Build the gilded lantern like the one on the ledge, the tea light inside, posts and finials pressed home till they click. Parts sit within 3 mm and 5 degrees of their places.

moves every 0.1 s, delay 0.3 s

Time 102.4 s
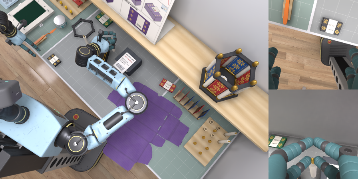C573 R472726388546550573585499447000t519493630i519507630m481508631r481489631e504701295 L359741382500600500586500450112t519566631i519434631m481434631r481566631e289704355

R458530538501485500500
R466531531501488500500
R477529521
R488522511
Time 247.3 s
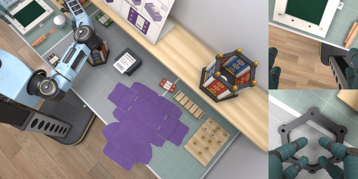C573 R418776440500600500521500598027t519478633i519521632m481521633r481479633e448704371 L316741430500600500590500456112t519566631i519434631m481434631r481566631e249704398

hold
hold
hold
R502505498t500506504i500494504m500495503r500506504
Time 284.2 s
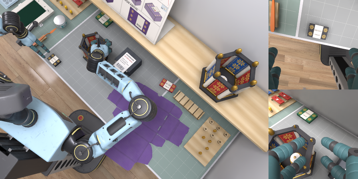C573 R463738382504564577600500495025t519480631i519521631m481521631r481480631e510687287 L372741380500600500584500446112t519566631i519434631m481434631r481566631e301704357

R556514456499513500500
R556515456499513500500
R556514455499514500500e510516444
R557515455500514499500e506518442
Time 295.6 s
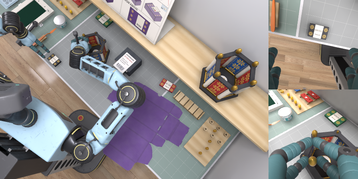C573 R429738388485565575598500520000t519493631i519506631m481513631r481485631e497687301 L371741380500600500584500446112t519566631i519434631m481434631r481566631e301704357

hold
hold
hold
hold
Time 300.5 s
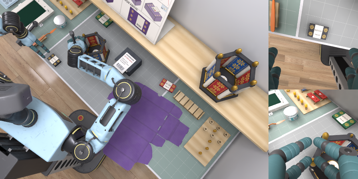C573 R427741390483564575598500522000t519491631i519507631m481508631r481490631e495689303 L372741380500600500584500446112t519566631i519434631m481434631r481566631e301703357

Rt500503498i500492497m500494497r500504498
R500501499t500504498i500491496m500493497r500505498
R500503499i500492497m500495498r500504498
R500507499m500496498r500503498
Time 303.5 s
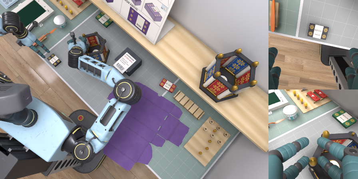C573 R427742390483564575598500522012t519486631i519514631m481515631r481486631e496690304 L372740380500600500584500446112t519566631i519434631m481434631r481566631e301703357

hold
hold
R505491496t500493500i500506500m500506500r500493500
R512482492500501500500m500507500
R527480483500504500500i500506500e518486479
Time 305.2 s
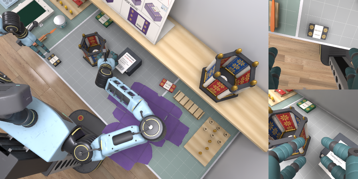C573 R470741365498564577600500502025t519479631i519521631m481521631r481479631e519690268 L372740380500600500584500446112t519566631i519434631m481434631r481566631e301704357

R558515462499508500500
R558515461499508499500
R556515460499508499500
R554514457500508499500
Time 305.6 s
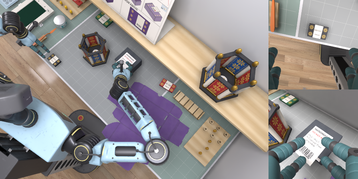C573 R492747352506564577600500492025t519479631i519521631m481521631r481479631e523699242 L372740380500600500584500446112t519566631i519434631m481434631r481566631e301704357

R552513454500508500500
R549512451500509500500
R547511449500509500500e466527448
R545510447499509500500e463526452
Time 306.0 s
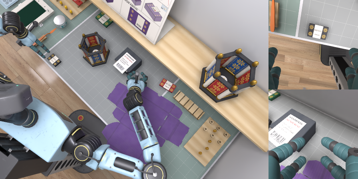C573 R511752339512564576599500484025t519479631i519521631m481521631r481479631e517708222 L372740380500600500584500446112t519566631i519434631m481434631r481566631e301703357

R544510446499508500500e461523457
R543510445499508500500e460518461
R543509445500508500500e461514467
R542508445500509499500e464511474
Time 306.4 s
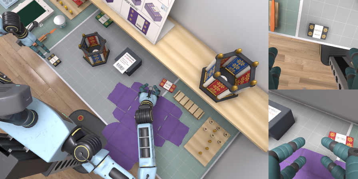C573 R524755324519564575597500475025t519479631i519521631m481521631r481479631e509714209 L372740380500600500584500446112t519566631i519434631m481434631r481566631e301703357

R542508445500509499500e466509477
R542508444500509499500e469509482
R542508443499508500500e473507485
R542507444499508500500e478506489
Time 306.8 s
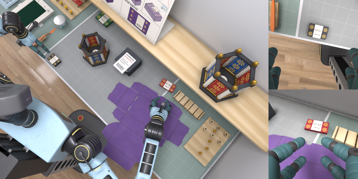C573 R539758306525564573594500467025t519479631i519521631m481521631r481479631e496720197 L372740380500600500584500446112t519566631i519434631m481434631r481566631e301703357

R542507444500508500500e482506492
R542507445500509500500e486507495
R543508444500509500500e490508497
R543508445499509500500e495508500
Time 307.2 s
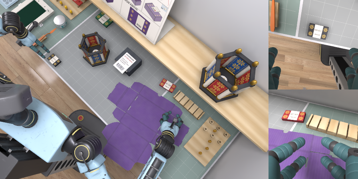C573 R553761288532564570591500458025t519479631i519521631m481521631r481479631e487722192 L372740380500600500584500446112t519566631i519434631m481434631r481566631e301703357

R543508445499509499500
R543509446500509499500
R543510447500509499500
R542512449500508500500e511507508
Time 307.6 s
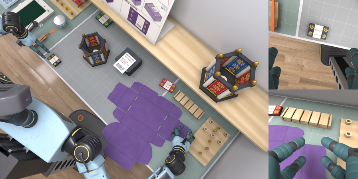C573 R567763270538564567587501450025t519479631i519521631m481521631r481479631e483725191 L372740380500600500584500446112t519566631i519434631m481434631r481566631e301703357

R540512453499508500500e513506509
R532512462e513505509
R524510472e512504508
R514506483
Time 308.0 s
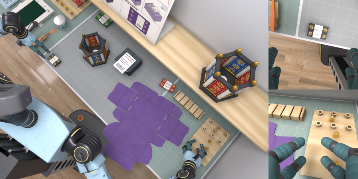C573 R583767251544564563581501442025t519479631i519521631m481521631r481479631e486728193 L372740380500600500584500446112t519566631i519434631m481434631r481566631e301704357

hold
hold
hold
hold
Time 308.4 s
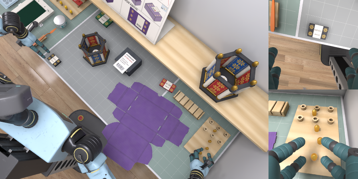C573 R589770243546564561580500440025t519479631i519521631m481521631r481479631e489729195 L372740380500600500584500446112t519566631i519434631m481434631r481566631e301703356

hold
hold
R498499501
hold
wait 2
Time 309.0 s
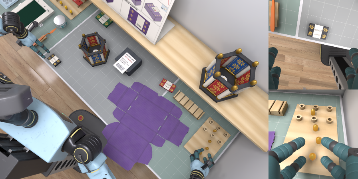C573 R590770243546564561580500439025t519479631i519521631m481521631r481479631e489729195 L372740380500600500584500446112t519566631i519434631m481434631r481566631e301703356

hold
R502508504
R505516507
R506520509
R505519508
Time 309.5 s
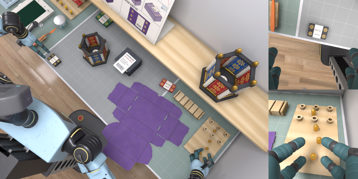C573 R589771244546565561580500439025t519479631i519521631m481521631r481479631e489729195 L372740380500600500584500446112t519566631i519434631m481434631r481566631e301703356

R503515505
R501511503
hold
hold
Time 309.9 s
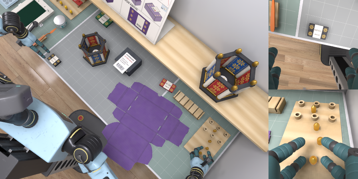C573 R591777246546564561580500439025t519479631i519521631m481521631r481479631e491730197 L372740380500600500584500446112t519566631i519434631m481434631r481566631e301703356

hold
hold
R499500499t500504500i500495500m500495500r500505500
R499501499
Rt500504500i500495500r500505500
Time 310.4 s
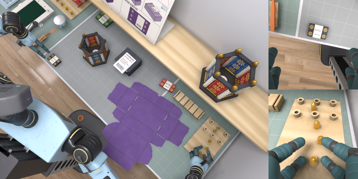C573 R592779247546564561580500439025t519479631i519521631m481521631r481479631e492730198 L372740380500600500584500446112t519566631i519434631m481434631r481566631e301703356

Rt500504500i500495500m500495500r500505500
Rt500504500i500495500m500495500r500505500
R499499500t500504500i500495500m500495500r500505500
Rt500504501i500495500m500501500r500501500
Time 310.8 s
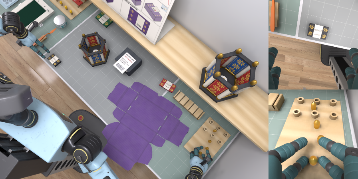C573 R592779247546564561580500439015t519484631i519516631m481516631r481485631e492731198 L372740380500600500584500446112t519566631i519434631m481434631r481566631e301703356

Rt500504501i500495500m500501500
Rt500505500i500495500r500500499
Rt500506500i500495500
Rt500502499i500498499m500496499r500504499
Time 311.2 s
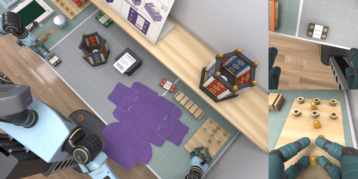C573 R592779247546564561580500439006t519488631i519511631m481515632r481486632e492731198 L372740380500600500584500446112t519566631i519434631m481434631r481566631e301703356

Rt500504498i500493497m500490497r500510497
Rt500508495i500487492m500483493r500517493
Rt500511494i500483490m500479490r500520490
R499496500t500505498i500492496m500489496r500511496
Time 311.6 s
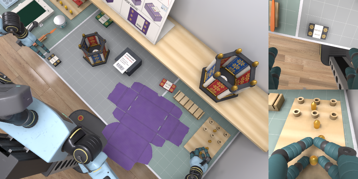C573 R592779247546565561580500439000t519493631i519507631m481515632r481486631e492731198 L372740380500600500584500446112t519566631i519434631m481434631r481566631e301703356

R499491500t500501500i500499499m500495498r500505498
R499483500t500499500
R499477500i500499499r500505498
R499480499
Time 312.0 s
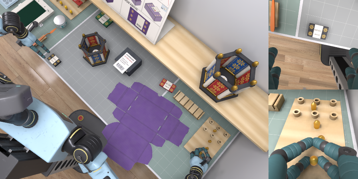C573 R592778247546565561580500439000t519494630i519506630m481514631r481488631e492730198 L372740380500600500584500446112t519566631i519434631m481434631r481566631e301703356

hold
Rt500503499i500495498m500491497r500508497
Rt500509496i500488494m500484493r500516493
Ri500487494
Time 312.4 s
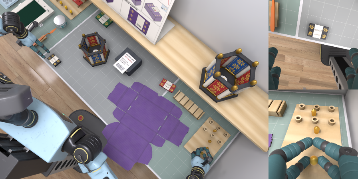C573 R591772247546565561580500439000t519492630i519506630m481514631r481487631e492728197 L372740380500600500584500446112t519566631i519434631m481434631r481566631e301703356

Rt500501500i500498500m500495498r500505498
R495497505t500499500i500499500
R488493513e493501496
R478489525500499499500
R468485537500497500500
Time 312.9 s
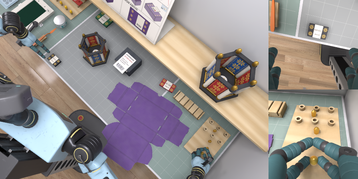C573 R591772247546565561579500439000t519493630i519506630m481514631r481487631e492728197 L372740380500600500584500446112t519566631i519434631m481434631r481566631e301703356

R460484546500494500500t500506498i500492496m500488496r500512496
R455485552501493500500t500510496i500485492m500481492r500519492e489492491
R454486554501493500500t500509496i500488494m500484493r500516493e492492493
R453488555501493500500t500501500i500498499m500494498r500506498e496493496
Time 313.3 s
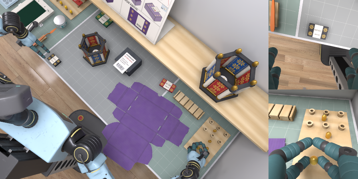C573 R583768257545565562581500441000t519492630i519506630m481514631r481487631e488726194 L372740380500600500584500446112t519566631i519434631m481434631r481566631e301703357

R453488555500492500500t500499500i500500499m500495498r500505498e500493498
R452489555501492500500r500505498
R452490555501492500500i500499499
R453491555501492501500t500503499i500496498m500491497r500508497e514492506
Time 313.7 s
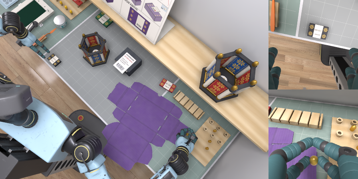C573 R570765273541564564584499446000t519493630i519506630m481514631r481488631e486724192 L372740380500600500584500446112t519566631i519434631m481434631r481566631e301703356

R453490556500492501500t500508497i500489495m500484494r500515494e519493509
R453490556500492501500t500511495i500484492m500480491r500520491e523497514
R453490555500493500500t500504498i500493497m500489495r500511495
R454490555501493500500t500499500i500499500m500495498r500505498
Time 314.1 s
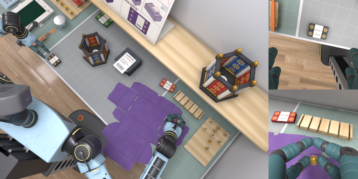C573 R555762291536564568589500454000t519493630i519506629m481514631r481488631e488721192 L372740380500600500584500446112t519566631i519434631m481434631r481566631e301703357

R454490555501493500500i500501500
R454490554501493500500
R453489554500493500500i500499500
R453488553500493500500t500505498i500492497m500488496r500512495
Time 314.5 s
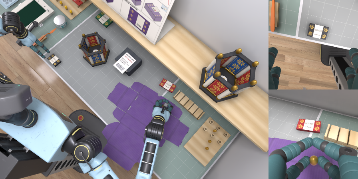C573 R538758312530564571592500462000t519492630i519506629m481514631r481487631e500718200 L372740380500600500584500446112t519566631i519434631m481434631r481566631e301703357

R452488553500493500500t500509496i500485493m500481492r500519492
R451488552501493500500t500510495i500485492m500480491r500520490
R451488552501493500500t500504498i500495497m500489495r500511495
R450487551501493501500t500499500i500501500m500495498r500505498
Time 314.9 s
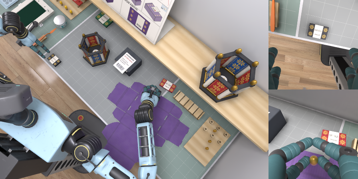C573 R524755328525565572595499468000t519493630i519505629m481514631r481488631e510714210 L372740380500600500584500446112t519566631i519434631m481434631r481566631e301703357

R450486551501493501500i500501500
R449486550501493501500t500499500e511474570
R450486550501493500500
R450485550501493500500t500505498i500493496m500488495r500512495
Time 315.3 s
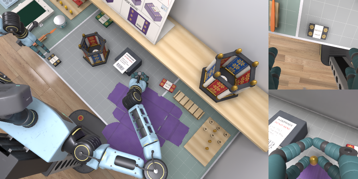C573 R506751347519564574597500476000t519492630i519506629m481514631r481487631e522703235 L372740380500600500584500446112t519566631i519434631m481434631r481566631e301703357

R450485550500493500500t500510496i500486493m500481492r500519492
R450484550500493500500t500510495i500485492m500480491r500520490e486482567
R450484550500493500500t500503499i500495498m500489496r500511496e480483565
R451484550501493500500t500498501i500501501m500495499r500504499e476485561
